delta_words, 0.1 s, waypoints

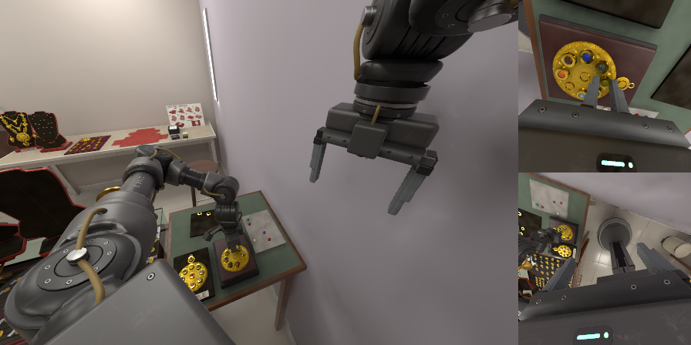R 147 177 216, 0 100 0, 78 0 -62, 110. L -108 650 414, 0 100 0, -36 0 93, 20. Base. Camera 715, 0 56 83, 100 0 0

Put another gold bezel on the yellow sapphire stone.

R down 1 L down 1 tipright 1 open 5 B500500499
